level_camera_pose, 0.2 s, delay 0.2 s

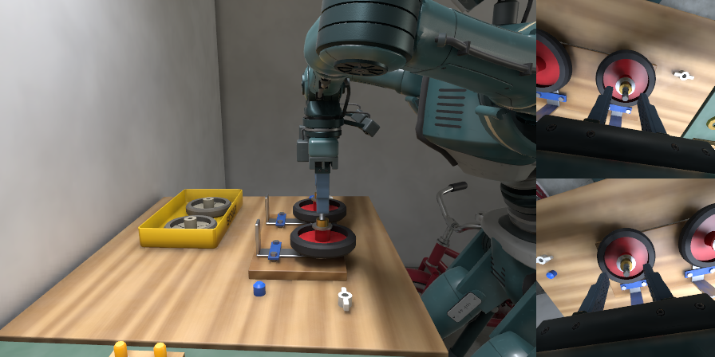R 108 210 856, -1 100 0, -11 0 -99, 54. L 91 216 684, 0 100 0, -11 0 -99, 40. Base. Camera 1137, -1 24 97, 100 3 0
R527552464499600500489500401054 L523554421500600500489500401040 B500500500

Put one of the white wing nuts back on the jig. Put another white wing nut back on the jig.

R531546479499600500490500401066 L524546412500600500489500401066
